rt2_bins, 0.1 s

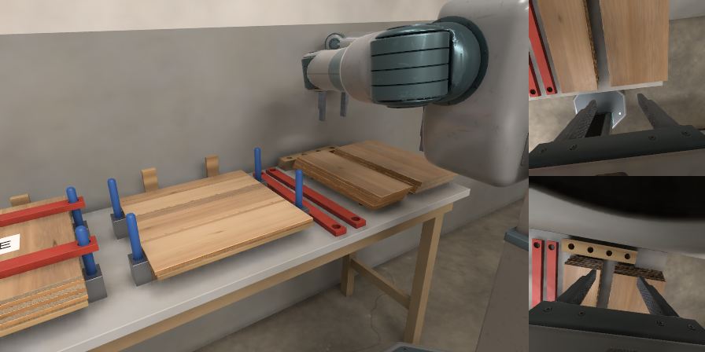R 749 -179 188, 0 -1 -100, 5 -100 1, 95. L 316 -202 187, 0 0 -100, 5 -100 0, 96. Base. Camera -316 715 524, 81 -45 -39, -49 -87 -2

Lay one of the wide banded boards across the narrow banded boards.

0 128 126 128 129 128 128 65 128 126 128 129 128 128 63 129 112 126
